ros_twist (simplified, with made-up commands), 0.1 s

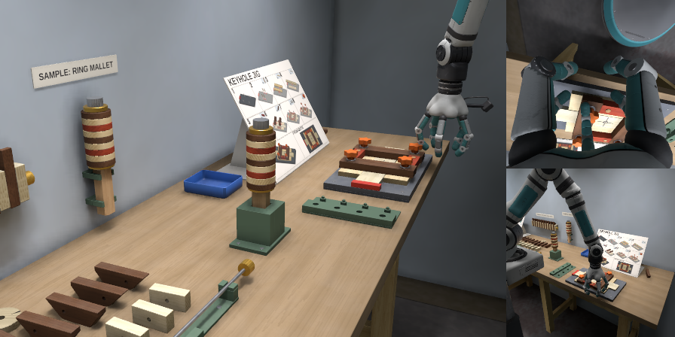R 319 -324 910, 1 0 -100, 64 77 0, 72, tips 0 -45 146, 43 -14 147, 26 36 147, -33 27 145, -43 -14 147. Base. Camera 181 1109 1309, 42 -85 -32, -90 -44 -1

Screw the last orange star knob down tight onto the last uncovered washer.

twist: {linear: {x: 0.085, y: 0.054, z: -0.001}, angular: {x: 0.00, y: 0.00, z: 0.00}}
gripper: {position: 0.072}
thumb: {thumb_x: 0.000, thumb_y: 0.000, thumb_z: 0.000}
index: {index_x: 0.000, index_y: 0.000, index_z: 0.000}
middle: {middle_x: 0.000, middle_y: 0.000, middle_z: 0.000}
ring: {ring_x: 0.009, ring_y: 0.008, ring_z: 0.003}
little: {little_x: 0.000, little_y: 0.000, little_z: 0.000}
cmd_vel: {linear: {x: 0.000, y: 0.000}, angular: {z: 0.00}}
